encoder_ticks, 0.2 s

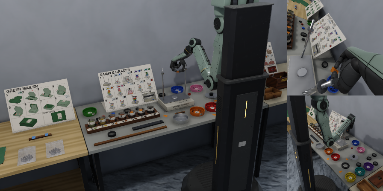R joints -4 6 126 26 -102 -33, 511 131 215, 2 1 -100, 65 76 2, 4, tips 22 38 129, 24 70 130, 8 52 87, -14 49 77. Torso joints 667. Base. Camera -1335 847 957, 88 -21 -42, -26 -96 -6
2007,2121,3480,2349,889,1670,4,22,38,129,24,70,130,8,52,87,-14,49,77,667,0,0,2048

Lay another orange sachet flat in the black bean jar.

1920,2147,3457,2335,886,1694,3,22,38,128,24,70,130,8,52,87,-14,49,77,667,0,0,2048
